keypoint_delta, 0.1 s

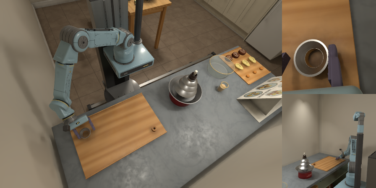R -264 793 197, 47 58 -67, -82 0 -57, 72. Base. Camera 831, 7 86 51, 100 -8 0

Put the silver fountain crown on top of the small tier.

R501502502501500500501501500 B500500500
